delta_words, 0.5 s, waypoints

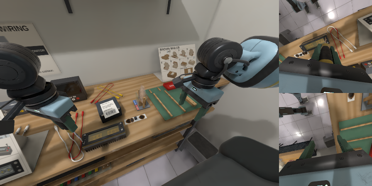R 195 282 243, 0 100 -1, -36 1 93, 75. L -234 278 168, 1 100 0, -97 1 25, 29. Base. Head -21 39. Camera 473, 0 63 78, 100 0 0

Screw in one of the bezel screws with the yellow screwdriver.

R right 0 tipaway 0 L left 2 down 2 away 3 tipaway 1 cw 67 tipleft 1 close 29 B500500500
